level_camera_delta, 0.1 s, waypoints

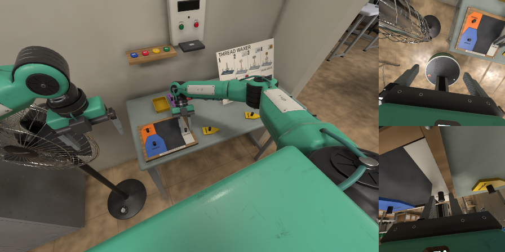R -17 624 467, 16 77 -62, 97 0 25, 34. L -260 362 240, 0 100 0, 90 0 44, 110. Camera 658, 0 79 62, 100 0 0

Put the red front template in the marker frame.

R500490502502500500500 L500500499500500500500
